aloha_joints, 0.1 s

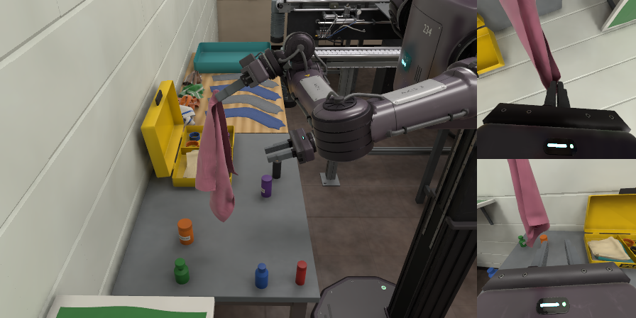R joints -35 3 -22 115 15 -3 -10, 449 -92 245, 96 12 -24, 13 -99 3, 33. L joints 79 18 -97 105 79 -108 173, 579 23 496, 85 14 -50, 9 91 41, 2. Torso joints 929. Base. Camera 520 843 905, 2 -81 -59, -100 -1 -2
[1.384, 0.313, -1.695, 1.840, 1.384, -1.893, 3.011, 0.02, -0.604, 0.051, -0.392, 2.005, 0.261, -0.058, -0.171, 0.30, 0.929, 0.000, 0.000, 0.000]

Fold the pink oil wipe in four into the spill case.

[1.392, 0.292, -1.700, 1.808, 1.374, -1.899, 3.027, 0.01, -0.574, 0.052, -0.451, 1.980, 0.349, -0.037, -0.169, 0.30, 0.928, 0.000, 0.000, 0.000]
